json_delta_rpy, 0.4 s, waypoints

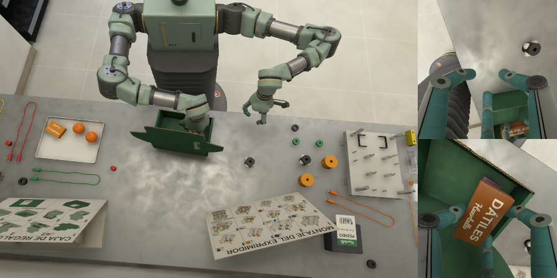R 463 66 124, 0 0 -100, 17 99 0, 66, tips 0 -46 147, 33 19 146, -33 20 146. L 416 311 160, 14 -1 -99, 96 26 13, 44, tips 0 30 147, 26 -15 147, -26 -15 147. Base. Camera 830 87 1149, -30 2 -95, 1 100 2

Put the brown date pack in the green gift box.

{"right": {"position": {"x": 0.3, "y": -0.3, "z": -55.5}, "grip": 0.36, "thumb": {"thumb_x": 0.0, "thumb_y": 12.3, "thumb_z": -1.8}, "index": {"index_x": -2.5, "index_y": -8.3, "index_z": -1.2}, "middle": {"middle_x": 3.1, "middle_y": -8.2, "middle_z": -2.1}}, "left": {"position": {"x": 0.0, "y": 0.2, "z": -0.1}, "thumb": {"thumb_x": 0.0, "thumb_y": 0.1, "thumb_z": 0.0}, "index": {"index_x": 0.3, "index_y": 0.1, "index_z": 0.1}, "middle": {"middle_x": -0.1, "middle_y": -0.1, "middle_z": -0.1}}, "base": {"forward": 0.1, "left": -0.2, "turn_left": 0.0}}
